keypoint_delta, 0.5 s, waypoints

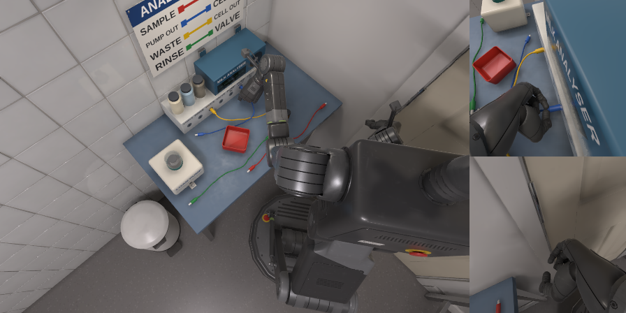R 511 828 476, -18 71 68, 98 17 8, 9, tips 17 30 106, 18 64 107, 6 44 74, -10 40 66, -22 39 60. L 57 927 675, -3 84 53, 59 -42 69, 0, tips 15 -43 106, 19 -57 108, 6 -44 64, -10 -43 57, -22 -41 52. Base. Camera 958, 1 93 38, 100 -1 0

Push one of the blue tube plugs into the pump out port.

R500500499496498500505500501t500500500i500500500m500500500r500500499l500500500 L503493495506493510492503495t503514500i498492500m500500509r500502507l501502506 B500500500
